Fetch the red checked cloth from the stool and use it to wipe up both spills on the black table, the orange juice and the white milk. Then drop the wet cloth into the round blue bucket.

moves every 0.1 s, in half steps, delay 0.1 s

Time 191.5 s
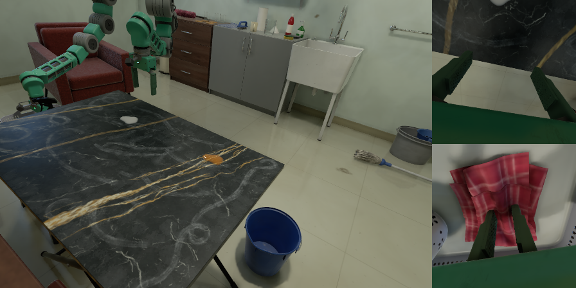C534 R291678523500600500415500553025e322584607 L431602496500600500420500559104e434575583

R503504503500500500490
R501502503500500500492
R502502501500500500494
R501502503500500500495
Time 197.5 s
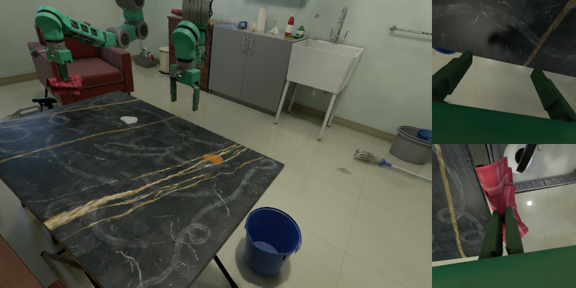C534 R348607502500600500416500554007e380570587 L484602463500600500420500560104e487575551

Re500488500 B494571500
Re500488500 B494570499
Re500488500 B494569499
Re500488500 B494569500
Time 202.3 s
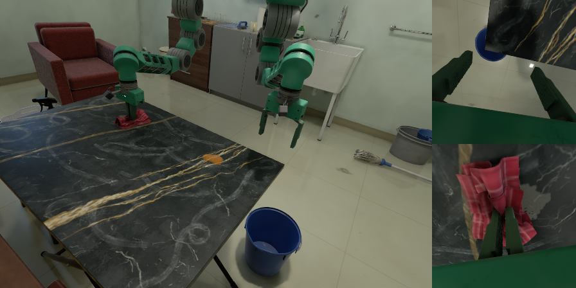C534 R424626465500600500416500554007e460581552 L560603416500600500420500560104e563575503

R447506483
R435508509
R435508528
R442508543
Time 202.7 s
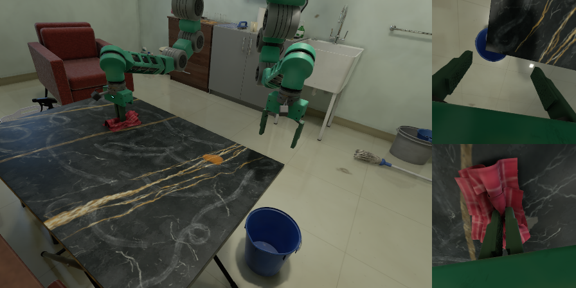C534 R411626463500600499416501554007e455579546 L560602415500600500420500560104e563575503

R455508554
R478508562
R501508562
R533508544
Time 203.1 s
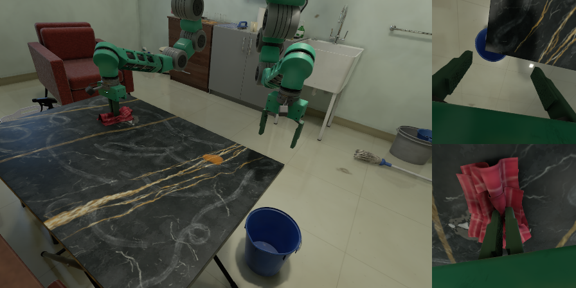C534 R405626473500600499416501554007e455580551 L559602415500600500420500560104e563575503

R558508523
R571508498
R570506476
R564506459
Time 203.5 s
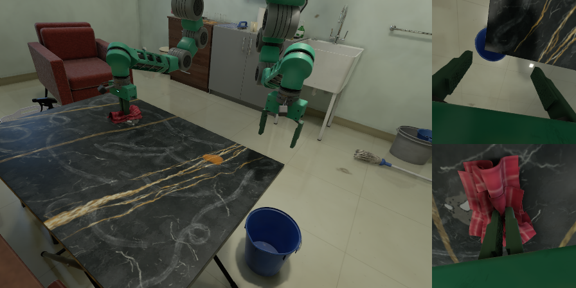C534 R417626475499600500416499554007e461582557 L559603416500600500420500560104e563575503

R550506448
R527506444
R501506445
R470506466
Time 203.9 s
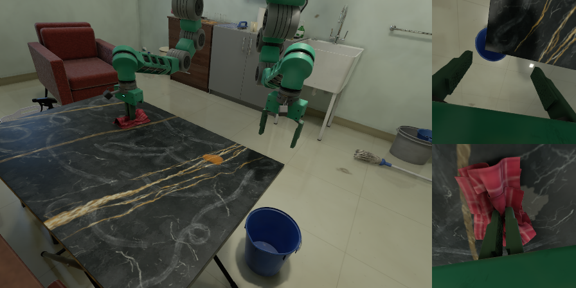C534 R423626465500600500416500554007e460582552 L560603416500600500420500560104e563575503

R446506489
R436506513
R437506533
R446508549
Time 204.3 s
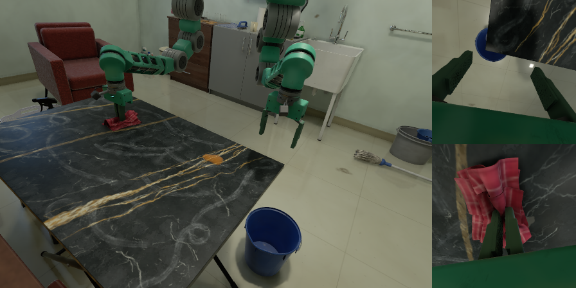C534 R411626465500600499416501554007e455581547 L560602415500600500420500560104e563575503

R463508557
R492506557
R523506549
R550508526
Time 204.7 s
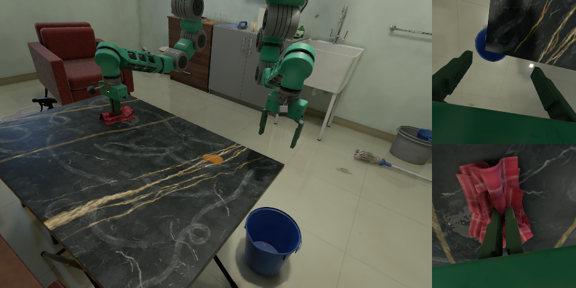C534 R408626475500600499416500554007e458582554 L559602416500600500420500560104e563575503

R565508502
R572506483
R575504476
R573488475
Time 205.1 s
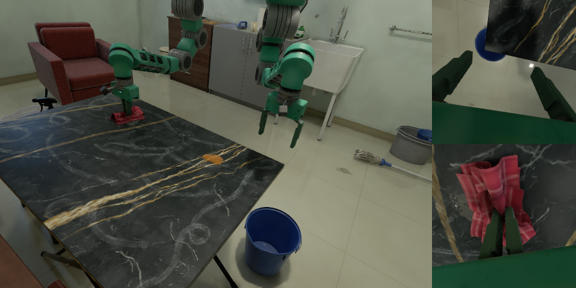C534 R421626473499600500416500554007e461583557 L559602416500600500420500560104e563575503

R568466476
R566444470
R563434465
R565436455
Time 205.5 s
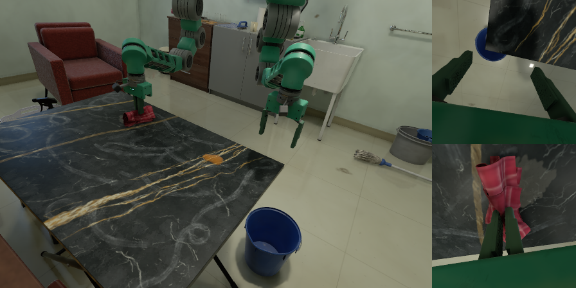C534 R435616467500600500416500554007e462580553 L560602416500600500420500560104e563575503

R567446450
R558460457
R543472469
R522486485
